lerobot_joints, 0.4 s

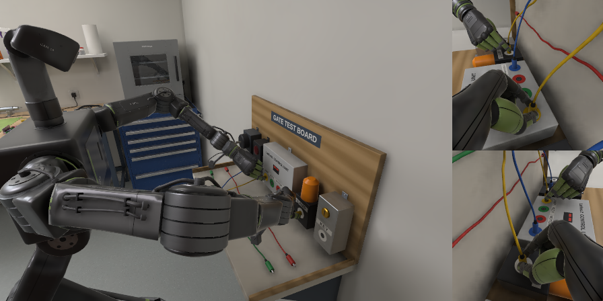R joints 99 40 -129 84 10 8 24, 636 -167 72, 76 3 -65, -4 100 0, 0, tips 16 36 124, 17 58 126, 7 45 62, -10 43 56, -22 42 51. L joints 98 30 -127 82 43 3 -5, 639 75 72, 77 -7 -63, 9 100 0, 0, tips 18 -37 124, 16 -59 126, 6 -46 62, -10 -43 56, -22 -42 51. Torso joints 433. Base. Camera 250 -684 585, 28 86 -42, 94 -32 -4
{"right_j1.pos": 99.3, "right_j2.pos": 40.4, "right_j3.pos": -128.9, "right_j4.pos": 83.8, "right_j5.pos": 10.4, "right_j6.pos": 8.0, "right_j7.pos": 23.8, "right_grip.pos": 0, "right_thumb_x.pos": 16.0, "right_thumb_y.pos": 36.5, "right_thumb_z.pos": 124.2, "right_index_x.pos": 16.8, "right_index_y.pos": 58.5, "right_index_z.pos": 126.0, "right_middle_x.pos": 6.6, "right_middle_y.pos": 45.0, "right_middle_z.pos": 62.1, "right_ring_x.pos": -9.7, "right_ring_y.pos": 43.4, "right_ring_z.pos": 55.7, "right_little_x.pos": -21.9, "right_little_y.pos": 41.5, "right_little_z.pos": 51.1, "left_j1.pos": 97.6, "left_j2.pos": 29.8, "left_j3.pos": -127.2, "left_j4.pos": 82.4, "left_j5.pos": 42.5, "left_j6.pos": 2.7, "left_j7.pos": -5.1, "left_grip.pos": 0, "left_thumb_x.pos": 17.6, "left_thumb_y.pos": -36.7, "left_thumb_z.pos": 123.9, "left_index_x.pos": 16.4, "left_index_y.pos": -58.6, "left_index_z.pos": 125.5, "left_middle_x.pos": 6.3, "left_middle_y.pos": -45.6, "left_middle_z.pos": 62.0, "left_ring_x.pos": -10.1, "left_ring_y.pos": -42.8, "left_ring_z.pos": 55.6, "left_little_x.pos": -21.9, "left_little_y.pos": -41.6, "left_little_z.pos": 50.9, "t1.pos": 432.9, "forward.pos": 0.0, "left.pos": 0.0, "turn_left.pos": 0.0}

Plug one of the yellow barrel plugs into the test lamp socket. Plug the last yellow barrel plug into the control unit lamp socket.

{"right_j1.pos": 99.4, "right_j2.pos": 41.4, "right_j3.pos": -128.5, "right_j4.pos": 85.6, "right_j5.pos": 10.2, "right_j6.pos": 6.4, "right_j7.pos": 23.3, "right_grip.pos": 0, "right_thumb_x.pos": 17.4, "right_thumb_y.pos": 61.9, "right_thumb_z.pos": 112.9, "right_index_x.pos": 20.3, "right_index_y.pos": 32.0, "right_index_z.pos": 113.4, "right_middle_x.pos": 6.6, "right_middle_y.pos": 45.1, "right_middle_z.pos": 62.1, "right_ring_x.pos": -9.8, "right_ring_y.pos": 43.6, "right_ring_z.pos": 55.5, "right_little_x.pos": -21.2, "right_little_y.pos": 40.7, "right_little_z.pos": 51.7, "left_j1.pos": 96.4, "left_j2.pos": 31.3, "left_j3.pos": -124.2, "left_j4.pos": 84.6, "left_j5.pos": 41.5, "left_j6.pos": -0.5, "left_j7.pos": -6.3, "left_grip.pos": 0, "left_thumb_x.pos": 18.0, "left_thumb_y.pos": -62.1, "left_thumb_z.pos": 113.1, "left_index_x.pos": 20.6, "left_index_y.pos": -32.4, "left_index_z.pos": 113.7, "left_middle_x.pos": 6.3, "left_middle_y.pos": -45.2, "left_middle_z.pos": 62.5, "left_ring_x.pos": -10.6, "left_ring_y.pos": -42.4, "left_ring_z.pos": 55.8, "left_little_x.pos": -21.5, "left_little_y.pos": -41.6, "left_little_z.pos": 51.0, "t1.pos": 432.9, "forward.pos": -0.1, "left.pos": 0.1, "turn_left.pos": 0.0}
